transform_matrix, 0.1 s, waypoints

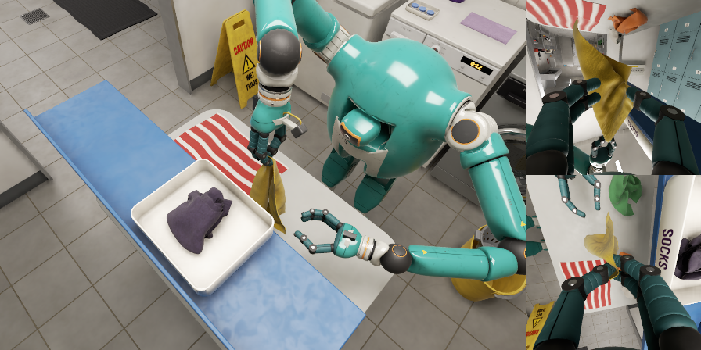R 528 -41 1238, 18 9 -98, 98 -1 18, 0, tips 0 -4 145, 12 0 146, -12 0 146. L 496 74 1013, 35 -93 -10, 94 35 0, 36, tips 0 27 146, 12 -26 147, -12 -26 146. Base. Camera 845 239 1809, -41 -37 -83, -70 72 2
right matrix: -0.010 0.983 0.181 0.528 0.995 -0.007 0.095 -0.041 0.094 0.181 -0.979 1.238; gripper: 0.000; thumb: 0.000 -0.004 0.145; index: 0.012 0.000 0.146; middle: -0.012 0.000 0.146
left matrix: -0.031 0.936 0.350 0.496 0.093 0.351 -0.932 0.074 -0.995 0.003 -0.098 1.013; gripper: 0.036; thumb: 0.000 0.027 0.146; index: 0.012 -0.026 0.147; middle: -0.012 -0.026 0.146
base: 0.000 0.000 0.000

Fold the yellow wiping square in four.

right matrix: -0.010 0.984 0.175 0.528 0.995 -0.007 0.096 -0.041 0.095 0.175 -0.980 1.238; thumb: 0.000 0.026 0.123; index: 0.012 -0.022 0.131; middle: -0.012 -0.025 0.131
left matrix: -0.030 0.936 0.350 0.496 0.093 0.351 -0.932 0.074 -0.995 0.004 -0.098 1.013; middle: -0.012 -0.027 0.147
